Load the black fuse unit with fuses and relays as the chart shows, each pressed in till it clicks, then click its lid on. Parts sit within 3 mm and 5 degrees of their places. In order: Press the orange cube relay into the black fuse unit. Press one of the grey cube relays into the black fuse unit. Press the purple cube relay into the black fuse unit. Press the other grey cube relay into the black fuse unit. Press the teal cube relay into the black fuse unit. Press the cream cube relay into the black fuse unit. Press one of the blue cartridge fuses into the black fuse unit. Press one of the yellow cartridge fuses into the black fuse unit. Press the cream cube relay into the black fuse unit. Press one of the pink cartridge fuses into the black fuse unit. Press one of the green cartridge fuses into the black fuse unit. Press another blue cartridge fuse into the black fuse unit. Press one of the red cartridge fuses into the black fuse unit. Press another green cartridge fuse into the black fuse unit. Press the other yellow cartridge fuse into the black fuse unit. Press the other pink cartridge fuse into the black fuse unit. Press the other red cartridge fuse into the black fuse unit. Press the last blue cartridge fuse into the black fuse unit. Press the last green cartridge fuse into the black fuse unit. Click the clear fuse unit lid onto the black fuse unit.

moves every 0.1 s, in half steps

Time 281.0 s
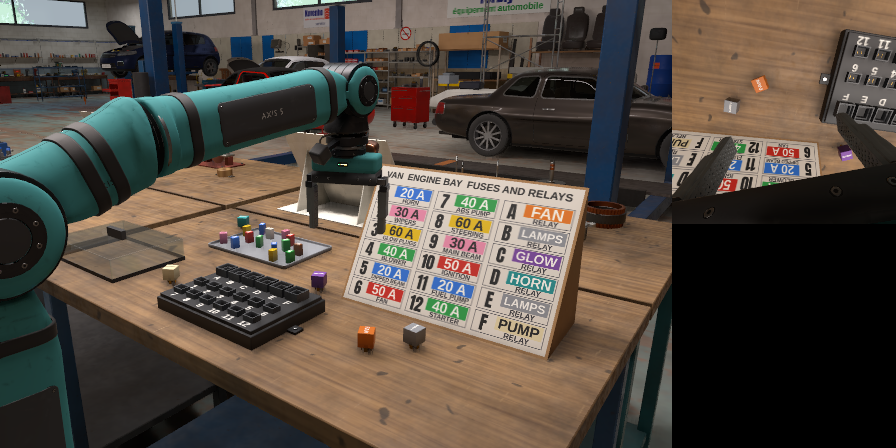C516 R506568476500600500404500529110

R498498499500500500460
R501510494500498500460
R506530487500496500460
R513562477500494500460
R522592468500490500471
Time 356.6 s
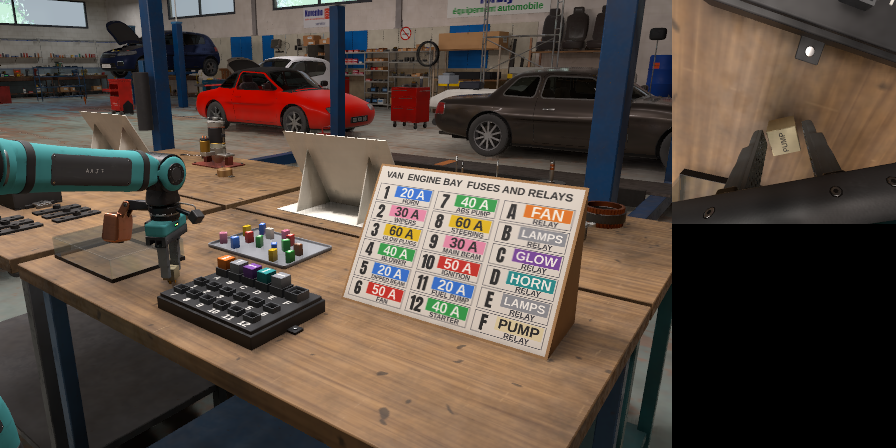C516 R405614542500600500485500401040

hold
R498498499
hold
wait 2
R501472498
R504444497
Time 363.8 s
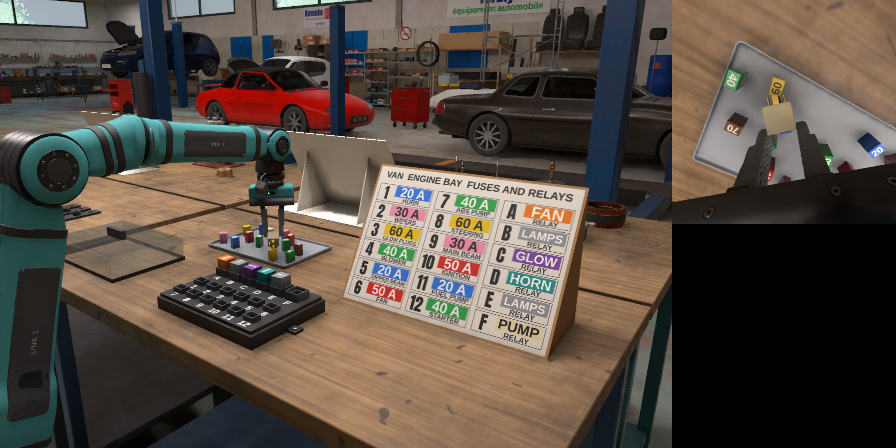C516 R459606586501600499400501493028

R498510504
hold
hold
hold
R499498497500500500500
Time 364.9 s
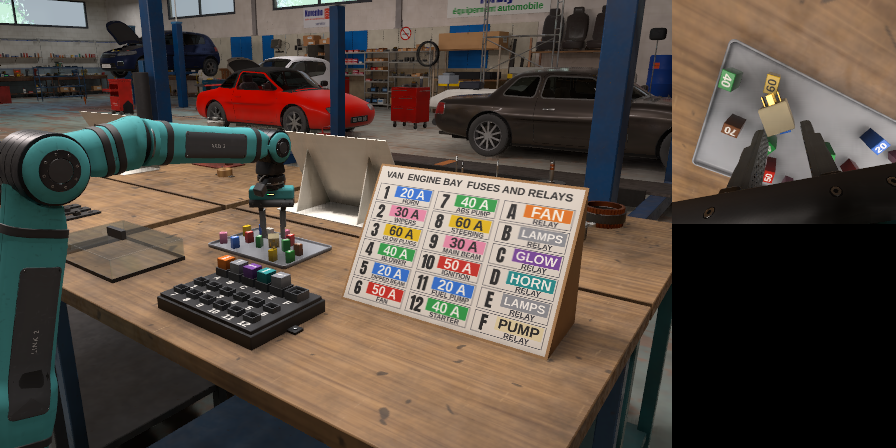C516 R459607587500600500400500501030

R499498497500598500500
R499496497500614500500
R498494499501622498500
R498494499501624498500
R498494499501626498500
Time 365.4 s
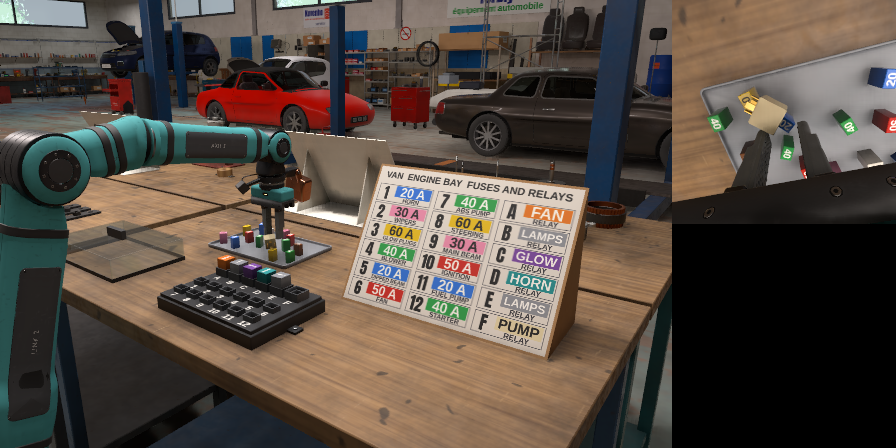C516 R459606587500600500427500568030

R499494497500620500500
R499494497500610500500
R499500497500586500500
R498504499500558500500
R498506499500532500500
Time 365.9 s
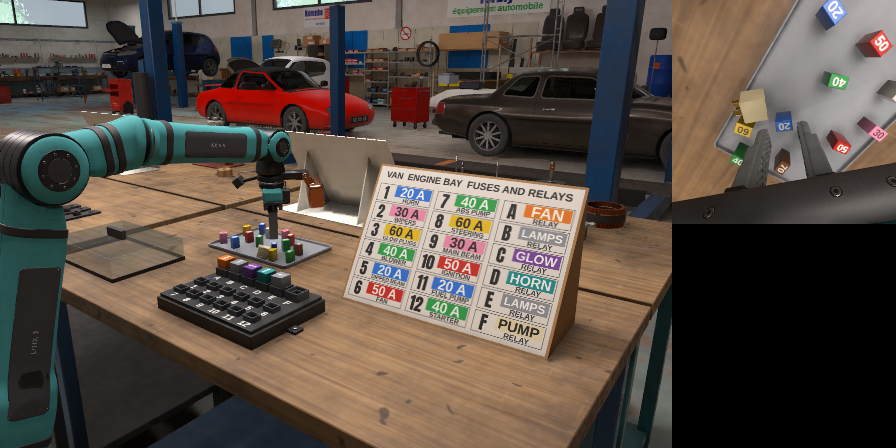C516 R459606587500600500487500599030

hold
hold
hold
hold
R499514497
R499530497
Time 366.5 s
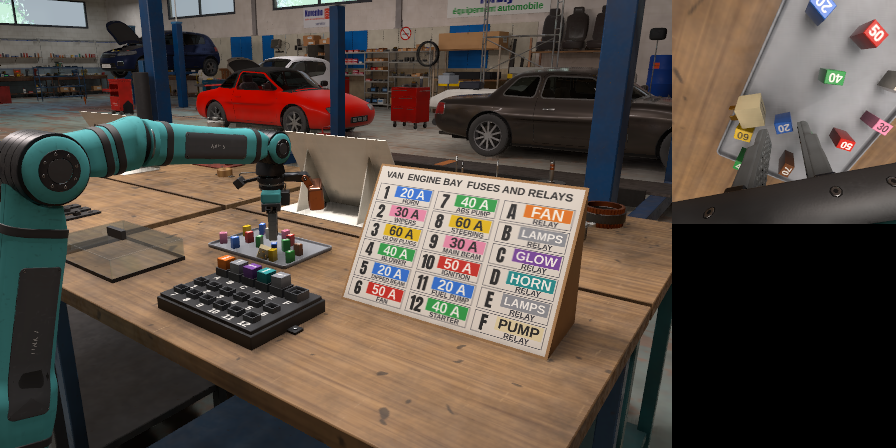C516 R459607587500600500493500600030

R501540498500502500500
R501538498
R499526497
R498520499500500500470
hold
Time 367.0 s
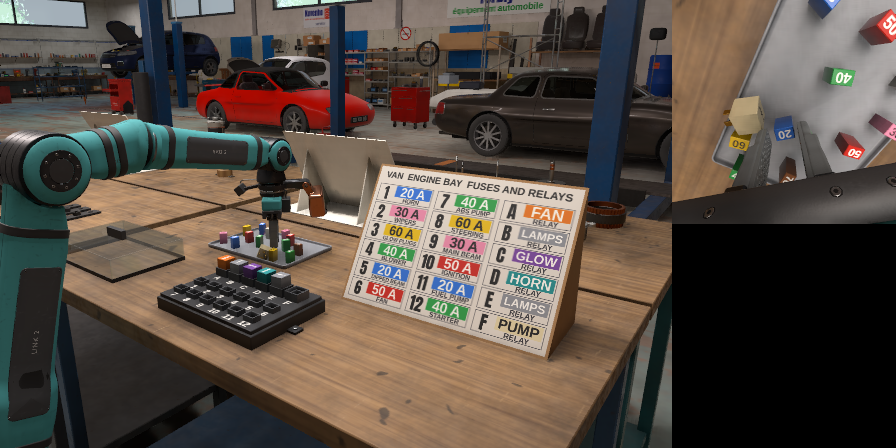C516 R459611586501600499494501600025

hold
hold
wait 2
R498508499
R501498498
R501494498
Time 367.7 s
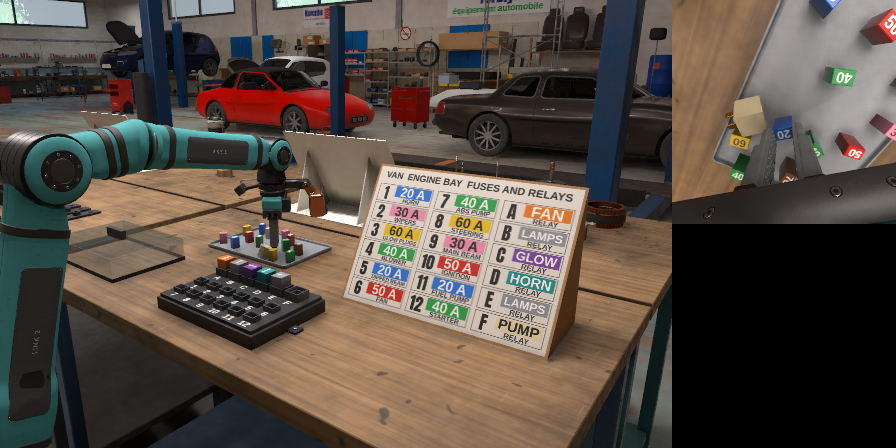C516 R459611586500600499494501600019

R499494497503500499510
R499494497503500499509
hold
R498496499
hold
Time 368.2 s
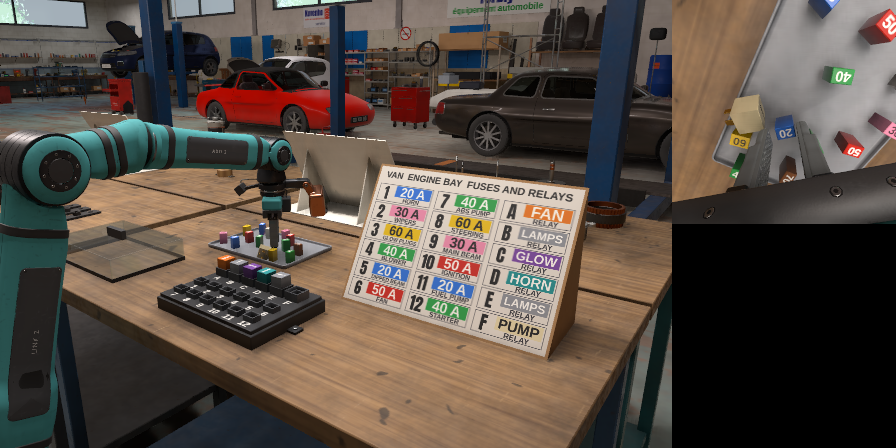C516 R459611587500600500494500600028

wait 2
R499496497
R499492497
R499482497
R498470499
R498460499
R498456499
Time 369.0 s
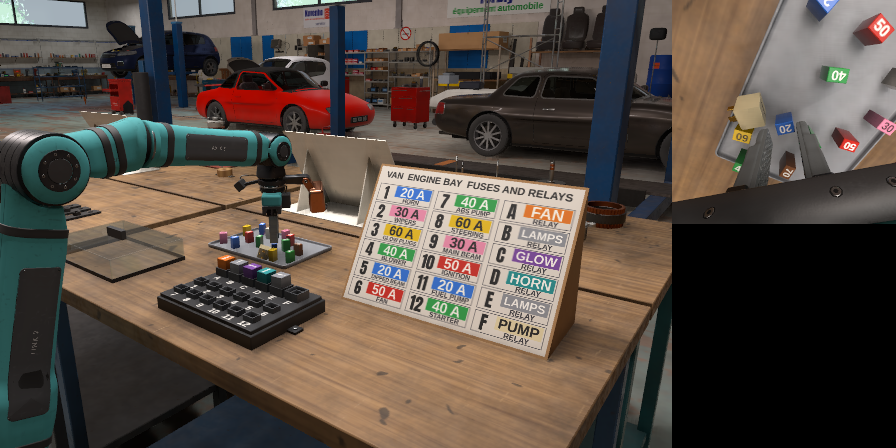C516 R459608587500600500494500600028

R499466497
hold
hold
hold
hold
R498498499500520500496
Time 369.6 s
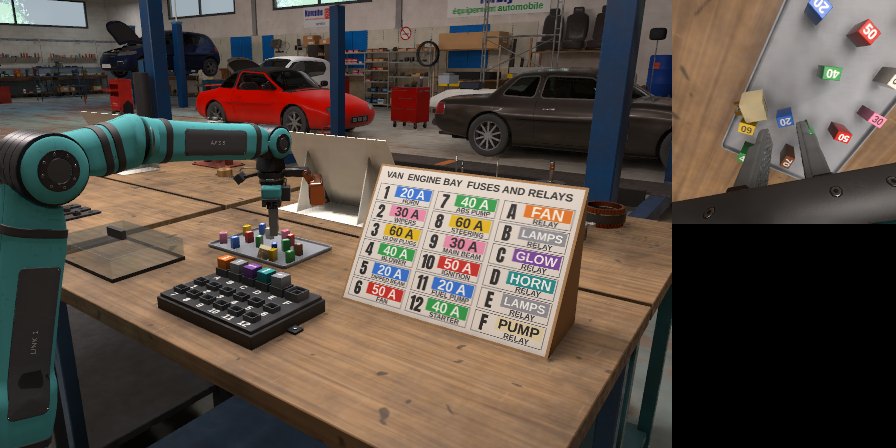C516 R459604586500600500494500600028

R498498499500542500500
R498500499500572500500
R498500499500596500500
R498502499500614500500
R498502499500624500500
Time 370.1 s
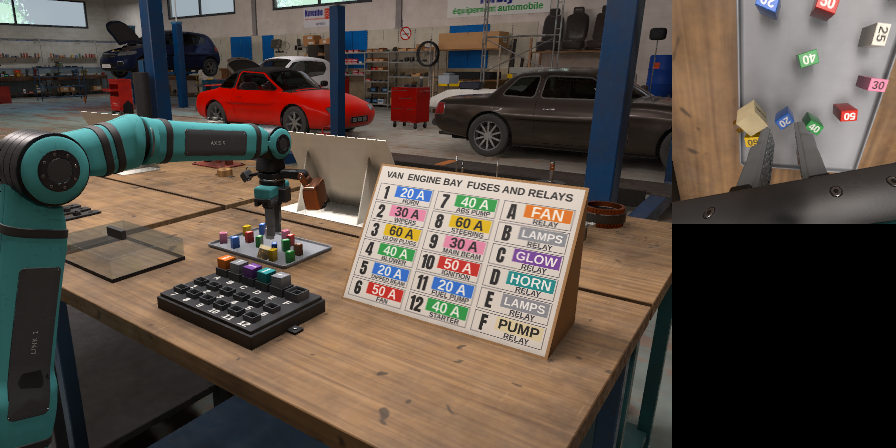C516 R459604587501600500540500592024

R498504499500626500500
R498504499500626500500
R498502499500620500500
R498502499500610500500
R498506499500584500500
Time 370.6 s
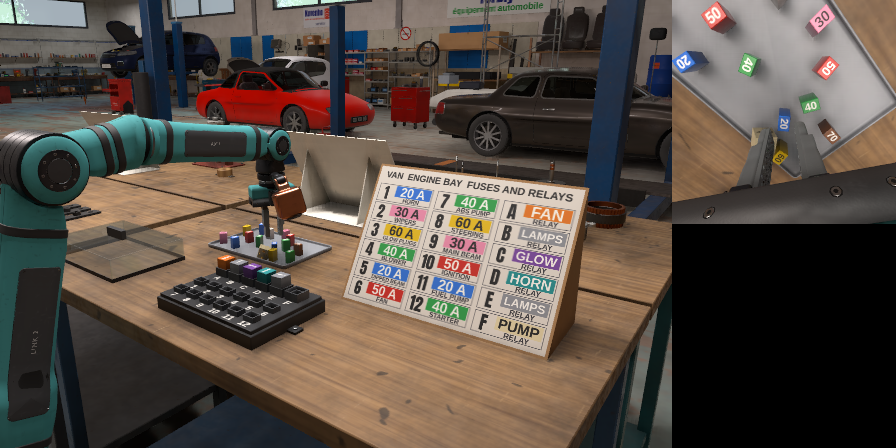C516 R459605587501600500595499531024

R498510499502556501500
R498508499502530501500
hold
R500498500500506500500
hold
